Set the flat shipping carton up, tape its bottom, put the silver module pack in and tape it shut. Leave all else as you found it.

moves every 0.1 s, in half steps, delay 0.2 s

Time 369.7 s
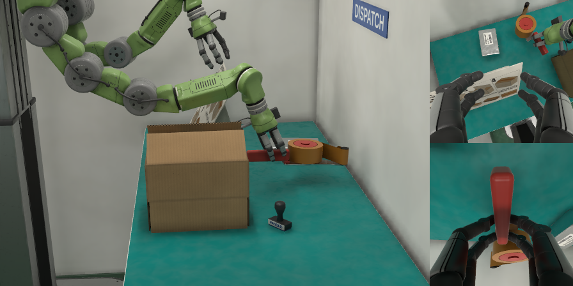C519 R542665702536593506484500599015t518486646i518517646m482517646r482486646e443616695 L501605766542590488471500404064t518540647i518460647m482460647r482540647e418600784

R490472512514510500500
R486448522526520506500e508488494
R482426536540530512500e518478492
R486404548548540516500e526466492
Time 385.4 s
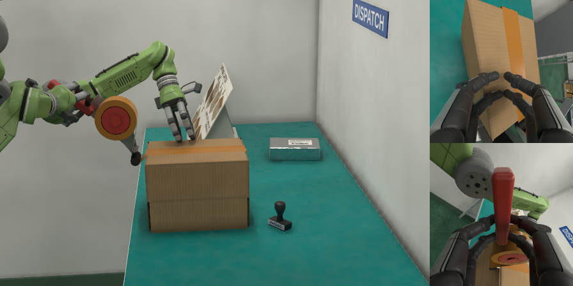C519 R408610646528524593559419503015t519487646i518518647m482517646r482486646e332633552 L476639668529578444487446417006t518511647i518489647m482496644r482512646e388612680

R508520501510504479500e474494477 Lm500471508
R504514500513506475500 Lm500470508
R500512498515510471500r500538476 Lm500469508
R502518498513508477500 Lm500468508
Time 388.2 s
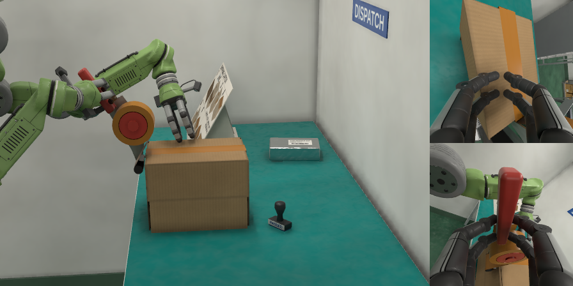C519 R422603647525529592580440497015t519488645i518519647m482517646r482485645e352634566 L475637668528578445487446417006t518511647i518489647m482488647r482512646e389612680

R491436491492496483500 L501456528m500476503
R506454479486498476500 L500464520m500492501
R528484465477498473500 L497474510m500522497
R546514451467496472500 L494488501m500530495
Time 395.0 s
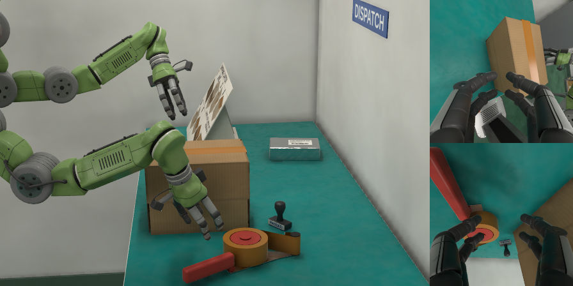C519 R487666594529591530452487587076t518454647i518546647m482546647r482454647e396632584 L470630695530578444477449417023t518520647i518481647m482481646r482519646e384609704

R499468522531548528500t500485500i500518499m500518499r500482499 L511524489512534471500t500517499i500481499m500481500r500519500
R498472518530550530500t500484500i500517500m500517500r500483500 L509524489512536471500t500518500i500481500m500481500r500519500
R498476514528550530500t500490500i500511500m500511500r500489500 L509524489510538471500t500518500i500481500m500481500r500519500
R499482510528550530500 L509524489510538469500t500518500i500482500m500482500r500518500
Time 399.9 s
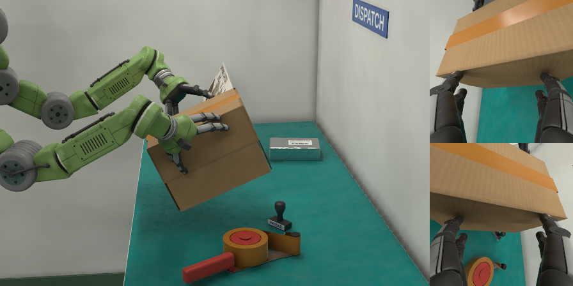C519 R488626620550547573565424505126t518425646i518575647m482574647r482426647e386627585 L484626678558547434435576497126t519575646i518425645m482426647r482574647e379627699

R505470505505496462500 L507470495499502460500i500501501
R503476504507496463500 L506476497497504461500
R501484504507494463500 L502482496497506461500t501495502
R496492503507490465500t501503501 L497488496497510461500
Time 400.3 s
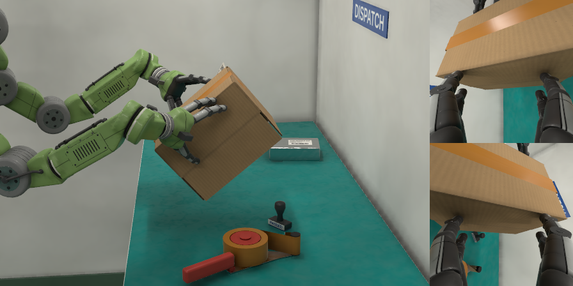C519 R490618620559529576541409503126t519425646i518575646m482574647r482426647e382630585 L486619679567529432459591499126t519575646i518425646m482426647r482574647e376631699

R492496503507486465500 L491494495497514463500
R489504505506482467500 L491502495496518465500
R489508505506478469500 L491508495498520467500t501494502
R489512505506476470500i500497502 L491510495498522469500i500502501
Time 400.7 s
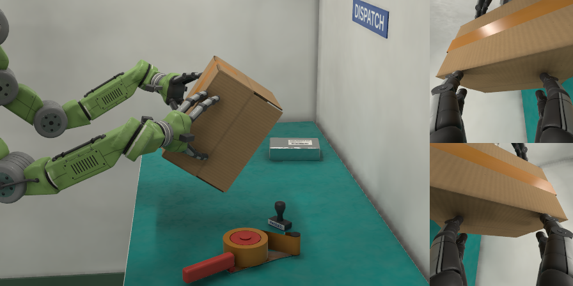C519 R489617620557510581515401502126t519426647i518575646m482574647r482426647e381633584 L486616678566511426485599500126t518575646i518425646m482426647r482574647e375633699

R491516505504476472500 L491514493500524470500
R491518505502474472500t501503501 L491516493502526470500
R489518505500474470500i500497501 L491516493502526470500
R489520505498476469500i500496501 L493518493504526470500
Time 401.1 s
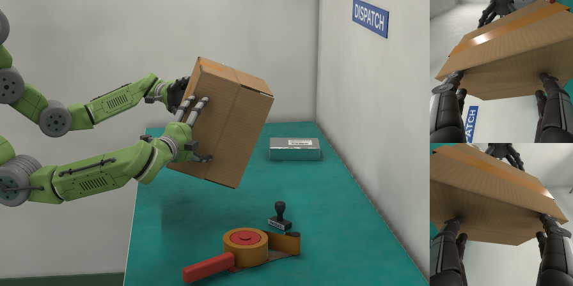C519 R487620621543497590493400500126t519426646i518575647m482574647r482426647e387633581 L483620678553498415507600502126t519574646i518425647m482426647r482574647e380632703

R491520507498476471500 L493518493506524472500
R491518507496476471500t500503501 L491516493507524473500i500503501
R491514507494476471500 L491512493508524471500
R491502507492476471500 L493500493510524471500
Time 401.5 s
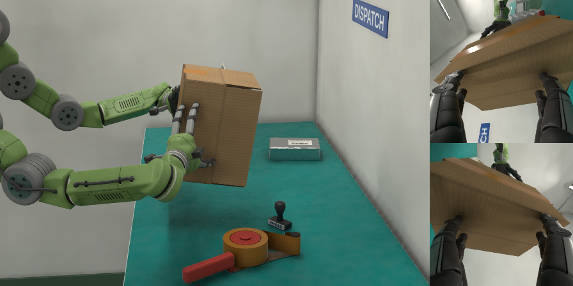C519 R485624621524491597472404498126t519425646i518574646m482574647r482426647e396630579 L482624677536492407528596503126t519574646i518426647m482426647r482574647e389627706

R493492505492476471500 L493490491512524471500t500494502
R493488505490478470500t499503501i500496502 L493486493514522471500
R493488505488478470500 L495488493514522471500
R492492503488478470500 L493490495516522472500
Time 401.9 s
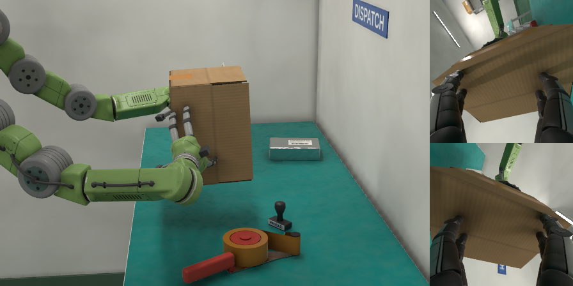C519 R483625622505494600452412497126t519426646i518574646m482574647r482426647e406625577 L480624676517495402548588504126t519573647i518426647m482426647r482574647e398620709

R492496503486480470500 L492494497516520472500t499497502
R492500501486482470500 L492500499518520472500t499498501
R492502499484482470500t500499500i500497501 L492500499520520472500i500501500
R492504499482482469500i500501499 L490502499522518473500t500501499i500499499r500499499
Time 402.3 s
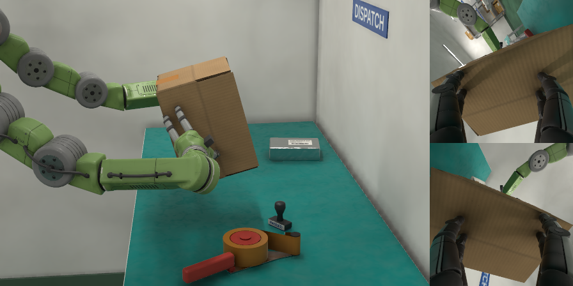C519 R482624622490504599435424496126t518428647i518572647m482574647r482426647e413618576 L479624676502504400565575504126t519571648i518427647m482426647r482575647e406611711

R492504499482482469500t500498499i500503499 L490504499522516473500t500504498i500498499
R490504501482484469500 L490506499522516473500r500498500
R490506501480486469500 L490506499524516473500m500501500
R492510501478486469500m500499500r500501500 L492508499526514471500t500501500
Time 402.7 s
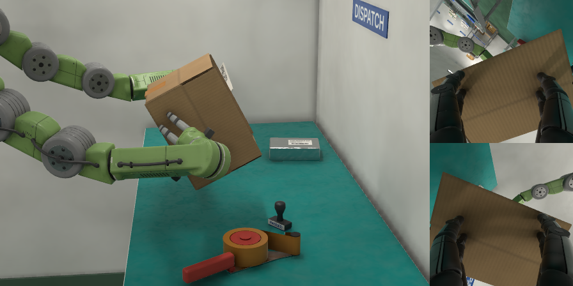C519 R481626621480519596420440495126t518427647i518573647m482575646r482426647e417614577 L477626676492519402580560505126t518572647i518427647m482425646r482574646e410606711

R496510501478486469500 L494510497526512471500
R500510502478488469500 L498512498526510473500
R504514502478490469500m500498501 L502514498526510473500m500502501
R504516502478492469500 L504514497526508473500
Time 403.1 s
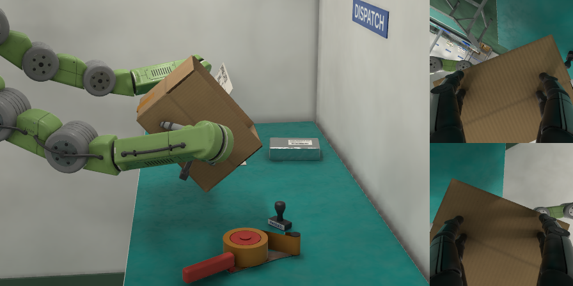C519 R480629621477538590409458494126t518426646i518574647m482575646r482425646e418612578 L477629677489538408591541506126t518574647i518426646m482425646r482574646e410606710

R502518502476494469500 L502518496526508473500m500503501r500498501
R501524504478496467500 L501524496526506471500
R501532504480496467500r500501501 L501534496526504471500
R499548504482498467500m500497502 L501548496522502469500
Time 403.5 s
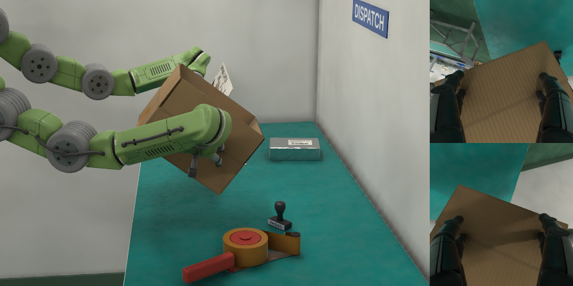C519 R482634620483556581402479494126t518426646i518574647m482575646r482426646e417615580 L478634678493556418598521506126t518574647i518426646m482425646r482575646e408609707

R499562504484500466500 L501562496520500466500m500503502r500497502
R499576506487500462500m500497501r500502501 L501578496516500466500
R499586506491500463500 L501586494512498465500
R499594506495502463500 L499594494510498465500m500503501
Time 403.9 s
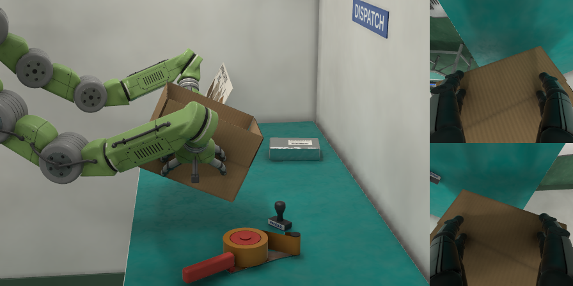C519 R483646620497568573400503494126t518426646i518574647m482575647r482425647e409625583 L479646678507569428600497506126t518574647i518426646m482425646r482575646e401620703

R499594504494502465500 L499594494508498465500r500496501
R499582504496502471500r500503501 L499582494508498471500
R499566506497502477500r500504501 L499566494507498479500
R499544504498502484500 L499544494504498484500r500495502
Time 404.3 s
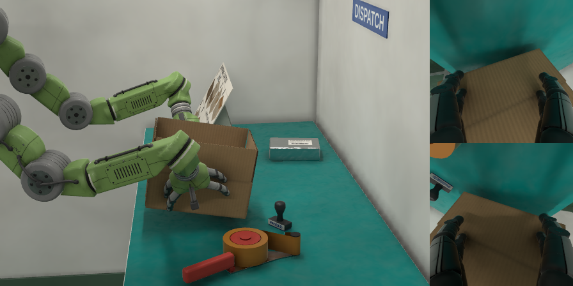C519 R484666619515570570404527493126t518426646i518574647m482574647r482424646e397634584 L480666678524570433596472506126t518574647i518426646m482426647r482575646e390630700

R498528504499502490500 L499528496503500490500
R497514506r500504501 L499514496501500494500
R498506504498500498500
Lr500495502
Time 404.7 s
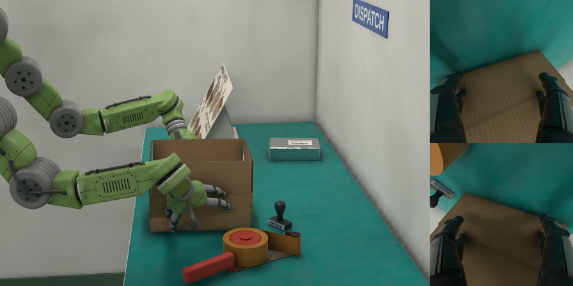C519 R484674620523569569407537494126t518426646i518574647m482574646r482425646e393637585 L481674679531569435593463505126t518574647i518426646m482426647r482575646e386633699

Rr500504502
Rm500496501 L501498496r500494502
R498496498 L500496502
R499490490 L499490510
R501480476m500499501 L497480524502500502500m500501500
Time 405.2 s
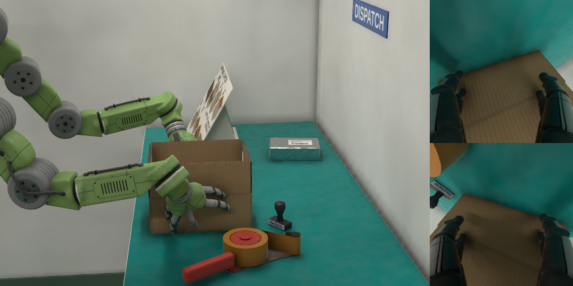C519 R484675619523569569407537494126t518426646i518574647m482574646r482426646e393637585 L481674678532569435592462506126t518574647i518426646m482426647r482574647e386633699

R502466468498502502500m500502500r500499500 L496466532504498502500m500499499r500502499
R501444476493506505500r500498499 L497444526507494507500m500498499r500504499
R502424486489508511500r500498499 L500424514511492511500
R502406496484510514500r500498499 L503406504512490514500r500503499
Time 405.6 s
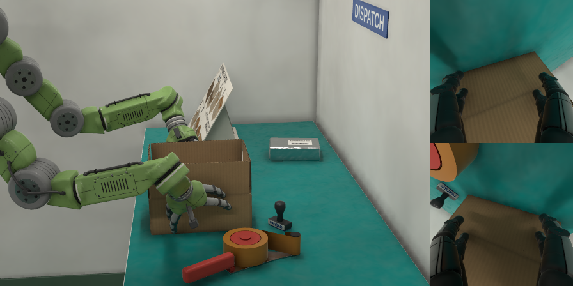C519 R485669614524570567407536495126t518426646i518574647m482573647r482428647e395636583 L481669684532570436593464506126t518574647i518426646m482428647r482570648e387632701

R504394502482512514500 L504396497514488516500
R503394508482512514500 L503394490518488518500
R502400516480512516500 L504398484520488517500
R500416534476510511500 L504416466521490513500
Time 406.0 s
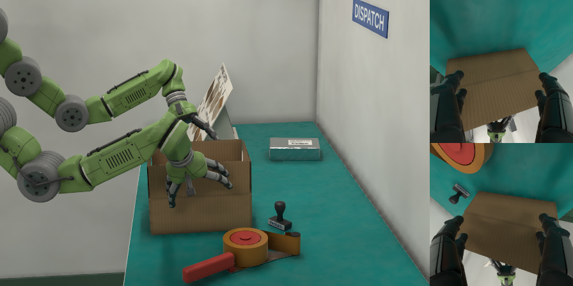C519 R486649613522579557404527499126t518426646i518574647m482574647r482426647e403629585 L481649685529579447596473512126t518574647i518426646m482427647r482574647e394626700

R497434554473508507500 L505434446525494509500
R494458578471504502500 L504456424530496506500
R493478590470502498500 L503478412530498504500
R492506580474502497500 L502508420524498501500
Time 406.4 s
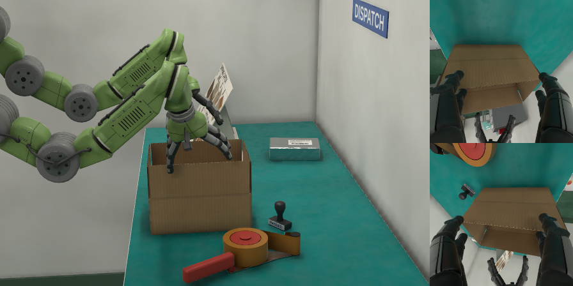C519 R486633622520590540402521502126t518426646i518574647m482574647r482426646e410620595 L483633676525590463597478514126t518574647i518426646m482427647r482574647e402617691

R493530558482500498500 L501532442518500500500
R496554530490500499500 L498554471510500499500
R498562504 L498562498
R497550475 L495550524
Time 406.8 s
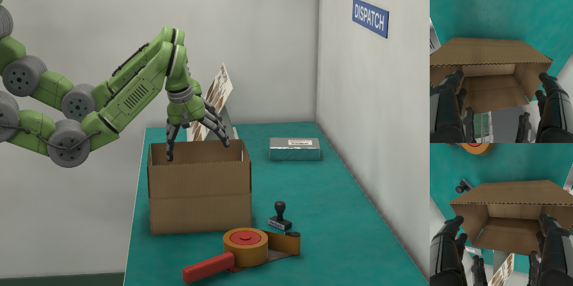C519 R485637636522595524403522499126t518426646i518574647m482574647r482426646e409621604 L484637662524595479597478511126t518574647i518426646m482427647r482574647e402619681

R500528456 L494528544
R501514444 L493514556
R499510443 L493510558
R499508458 L494508544
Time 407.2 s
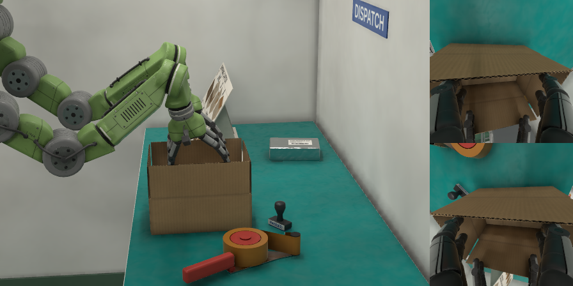C519 R486646630522595524403523499126t518426646i518574647m482574647r482426646e406625600 L483646668525595479597477511126t518574647i518426646m482427647r482574647e399622685

R499500478i500500499 L497500524
R497484510i500501499 L499484490
R495464536 L499464464
R495440536500496500500 L499440464500504500500
